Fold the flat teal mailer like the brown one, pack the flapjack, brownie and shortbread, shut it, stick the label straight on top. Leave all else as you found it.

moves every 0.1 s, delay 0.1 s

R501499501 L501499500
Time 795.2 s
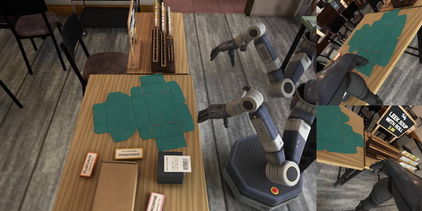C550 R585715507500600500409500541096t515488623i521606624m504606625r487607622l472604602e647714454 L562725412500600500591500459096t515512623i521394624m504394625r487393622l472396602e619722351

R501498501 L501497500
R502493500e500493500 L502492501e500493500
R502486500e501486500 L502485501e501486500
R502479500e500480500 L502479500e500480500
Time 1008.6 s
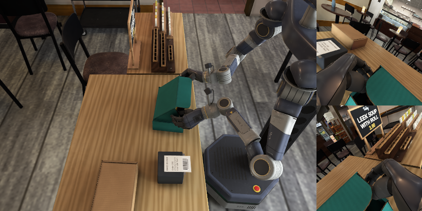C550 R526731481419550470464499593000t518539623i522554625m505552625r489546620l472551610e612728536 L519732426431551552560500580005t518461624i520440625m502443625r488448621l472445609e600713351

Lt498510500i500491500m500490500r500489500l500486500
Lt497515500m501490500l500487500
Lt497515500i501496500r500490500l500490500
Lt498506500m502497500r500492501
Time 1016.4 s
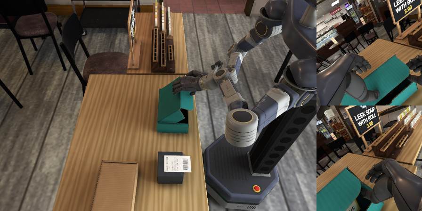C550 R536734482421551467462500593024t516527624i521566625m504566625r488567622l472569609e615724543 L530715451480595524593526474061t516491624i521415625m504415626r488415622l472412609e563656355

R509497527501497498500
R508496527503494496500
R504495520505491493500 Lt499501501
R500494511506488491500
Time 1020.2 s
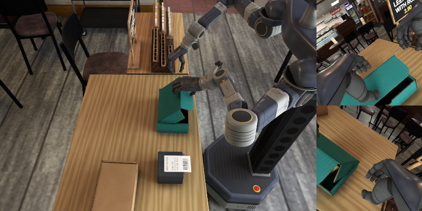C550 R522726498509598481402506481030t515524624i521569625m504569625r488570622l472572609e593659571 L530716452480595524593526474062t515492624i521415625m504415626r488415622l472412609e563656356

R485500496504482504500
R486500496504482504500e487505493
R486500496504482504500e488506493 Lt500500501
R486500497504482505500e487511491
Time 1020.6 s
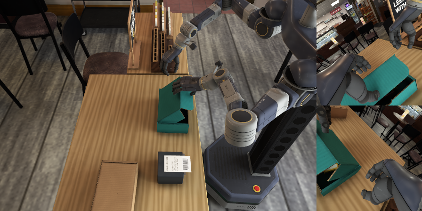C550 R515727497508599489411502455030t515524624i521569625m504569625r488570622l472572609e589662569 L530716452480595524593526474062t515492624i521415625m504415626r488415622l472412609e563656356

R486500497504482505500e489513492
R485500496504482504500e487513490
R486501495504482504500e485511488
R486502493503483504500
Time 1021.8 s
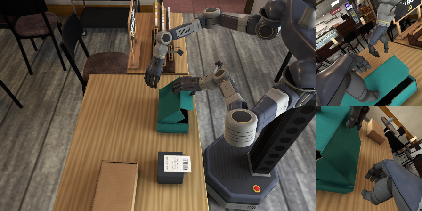C550 R495732476492600495473493404030t515524624i521569625m504569625r488570622l472572609e567678544 L530716452480595524593526474061t515491625i521415625m504415626r488415622l472412609e563656356

R494503484499490503500
R497501492
R500500498
R501499501500500500500 Lt499501499
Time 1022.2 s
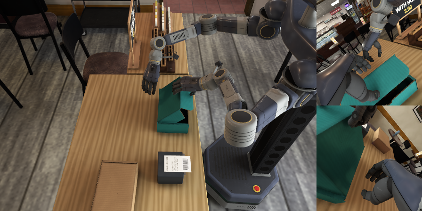C550 R492734470490599493485491402030t515524624i521569625m504569625r488570622l472572609e565680538 L530716452480595524593526474061t516491625i521415625m504415626r488415622l472412609e563656356

R501499501
hold
Lt499501500
R502505496
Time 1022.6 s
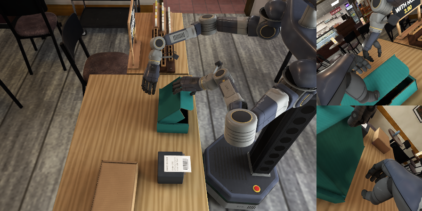C550 R492734471490599493485491402030t515524624i521569625m504569625r488570622l472572609e565680538 L530716452480595524593526474062t515492624i521415625m504415626r488415622l472412609e563656356

R504514490500501500500
R505520485
R504521484500502500500
R507519487
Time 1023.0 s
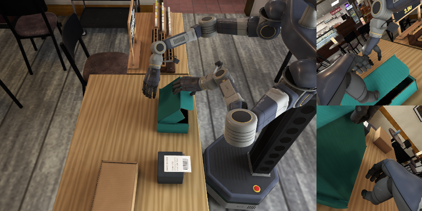C550 R493740466490599493484491402030t515524624i521569625m504569625r488570622l472572609e564684535 L530716452480595524593526474062t515492624i521415625m504415626r488415622l472412609e563656356

R511516489e502506499 Lt499500501
R510511494 L501506500
R505504498 L501515501500502500500
L499521501t499500500
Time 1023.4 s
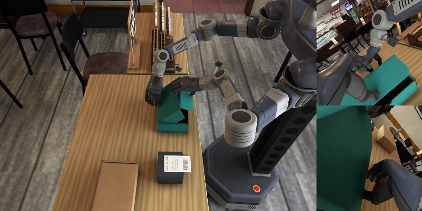C550 R496747462490599493482491402030t514524624i521569625m504569625r488570622l472572609e565686535 L530718452480595524593526473062t515492625i521415625m504415626r488415622l472412609e563659355

Rt501500500e499500498 L496522501500501500500e499514501
L492521501500501500500i500501500m500501500r500503500l500503500
Rt502501500 L490520501t500493500i500505500m500502500r500506500l500506500
L492515500
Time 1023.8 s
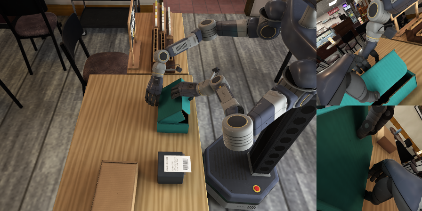C550 R496747462490599493483491402030t514524624i521569625m504569625r488570622l472572609e565686535 L528727452481595524592525471065t515495625i521414625m504415626r488416622l472414609e563665356

L496508500t500491500i500504500l500503500
Lr500501500
Rt502500500
hold
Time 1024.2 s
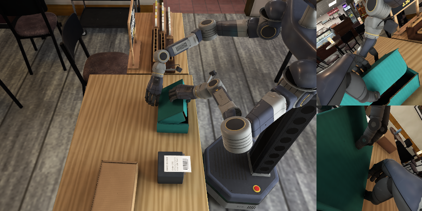C550 R496747462490599493483491402029t514524624i521569625m504569625r488570622l472572609e565686535 L526729452481595525592526471063t515494625i521416625m504416625r488420622l472418609e563666356

L500503500500500500500t500493500
L502511502500500502500
Rt503500500 L504518503501499504500e501523502
L507520502502499508500t500494500i499502500e506532500
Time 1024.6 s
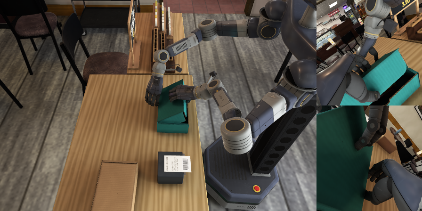C550 R496747462490599493483491402030t514524624i521569625m504569625r488570622l472572609e565686535 L526732453478594525591529471063t515493625i521416625m504416625r488420622l472418609e563672356

L509518500503500510500t499496500i499500500e512535497
L507511500503500506500t499497500i500499500m500501500e509522497
L503505501r500501500e503508500
Lt499493500i500502500m500503499r500501500
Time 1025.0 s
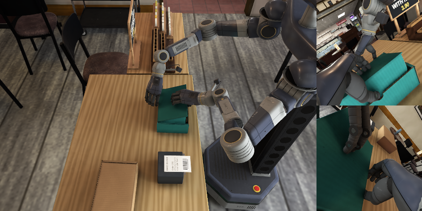C550 R496747462490599493483491402030t515524624i521569625m504569625r488570622l472572609e565686535 L528737453468590528588540473064t515494625i521416625m504414626r488418622l472419609e567681355

L501501501t499491500
Lt499494500m500502500
L504500500499500498500t500499500i501500500m500501500r500501500
Rt503501501 L506500500499500497500t500502500i500499500m500499500r500499500l500499500
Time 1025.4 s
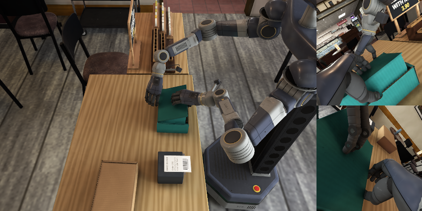C550 R496747462490599493483491402030t515524624i521569625m504569625r488570622l472572609e565686535 L529737453468591528588539473066t515495624i521415625m504413625r487417622l472419609e567681355

L507500500499501496500t500503500i500498500m500498500r500499500l500497500
L508499499499501496500t500504500i500497500m500498500r500498500l500496500
Rt500501500 L509499499499500496500t500505500i500496500m500497500r500496500l500496500
Rt498500499 L508500500499500495500t500506500i500490500m500492500r500489499l500487497
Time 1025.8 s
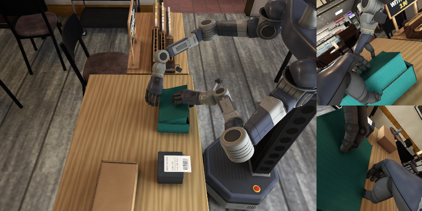C550 R496747462490599493483491402029t517525625i521569625m504569625r488570622l472572609e565686535 L532737452473593526590534472075t515499624i521410625m504408625r487412622l472414609e566679355

L507504500498500491500t500504500i500490500m500493500r500488499
L506509500496500487500i500492500m501495500r500489499e489482509
Rt499499500 L504514501495500485500r500495500e487480511
L502513502496500487500i500502500m500502501r500501501
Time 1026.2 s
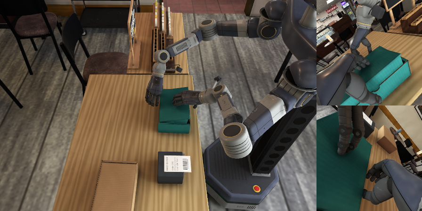C550 R496747462490599493483491402029t516525624i521569625m504569625r488570622l472572609e565686535 L534740452488597522594518471089t515503624i521399625m504399625r487399621l472403606e563673358

L501508501498500492500i500504500m500503501r500504501
Lm500504501
hold
Li500501500m500505501
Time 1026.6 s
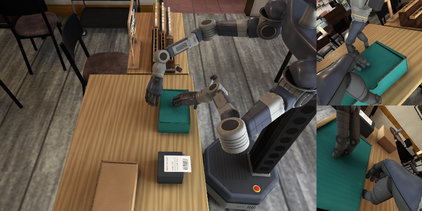C550 R496747462490599493483491402029t515524624i521569625m504569625r488570622l472572609e565686535 L534742452494598520595512471087t515503624i521403625m504399625r487402622l472403606e562671359

R500498501 L502501501m500506501
R496491504 L502497500m500507501
R493482508 L502492500500501501500m500508501
R495471517 L502483499501500503500
R499464526500502500500t500503500i500498500m500497500r500497500l500497500 L502477495501500504500t500495500i500506500m500505500r500504500l500505502e503485493
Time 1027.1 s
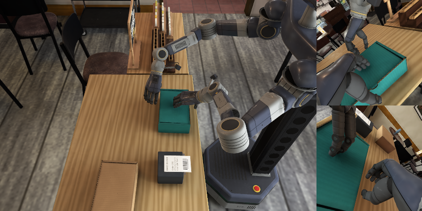C550 R494742464490599493483491402029t515524624i521569625m504569625r488570622l472572609e565682537 L535740452493598520595513470083t515503624i521404625m504406626r487403622l472403606e562670358

R507468529500505500500t501510498i500496499m500498499 L502477489500499503500t500488500i500513500m500511499r500511500l500511503
R514476527499509499500t500502500i500498500m500498500e515488531 L501481483500499502500t500489500i500513500m500511499r500511500l500512502
R519485524498513498500t501510498i499496500m500498500e520490533 L500487475499499502500t500489500i500513500m500512500r500511500l500511500
R522491522498516497500t501518494i499491498m501495499 L500491470499498501500t500490500i500512500m500512500r500512500
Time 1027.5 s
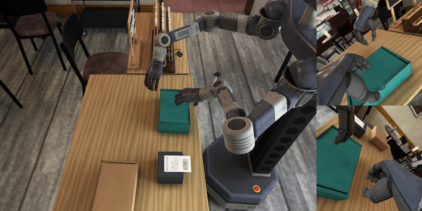C550 R497729477490599493472490404021t516530624i521566625m504567625r488567622l472569609e572677551 L535731446489597521594517472060t515492625i521417625m504418625r487414622l473417610e567662351

R524493521498518497500t500503500i500499500m500499500 L501492468499498501500t500490500i500512500m500512500r500512500l499509499
R525493521498518497500t499490503i501504501m500502501 L501492468498498500500t500490500i500511500m500507500r500512500l499510500e524480479
R525493521498518497500 L500492468498498500500t500490500i500505500m500505500r500506500l500505500e525479482
R525493521498518497500i500503501 L500492469498498501500t500500499i500501500m500501500r500506500l500504500e526479483
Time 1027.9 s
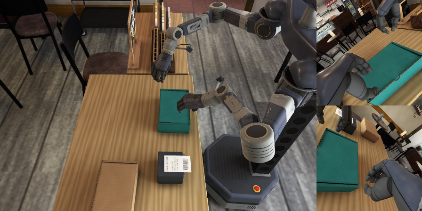C550 R508726486492599492448489416018t515532624i521565625m504566625r488567622l472569609e584672564 L535727432487598518595517474034t515480625i521432625m504430625r487429622l472429609e578655341

R525493521498518497500 L500492469498498501500t501489497i500507498m500506499
R524493521498519497500 L501492468t500496500i500501500m500502500
R524494521498519497500t500499500e528480517 L501492468499498500500t500497501
R524493520498518497500e527481514 L500492469498498500500t500499500i500500501m500501500e531490488
